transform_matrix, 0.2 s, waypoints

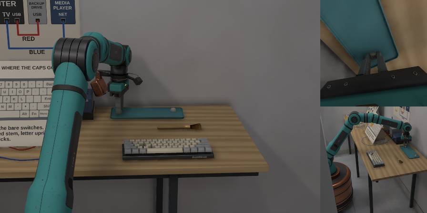R 803 501 776, 0 0 -100, -86 -51 0, 17. Base. Camera -563 -982 1486, 69 64 -33, 68 -73 1
matrix: 0.510 -0.860 -0.004 0.803 -0.860 -0.510 -0.001 0.501 -0.001 0.004 -1.000 0.776; gripper: 0.017
base: 0.000 0.000 0.000

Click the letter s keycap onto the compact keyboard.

matrix: 0.511 -0.860 -0.003 0.803 -0.860 -0.511 0.000 0.501 -0.001 0.002 -1.000 0.785; gripper: 0.011
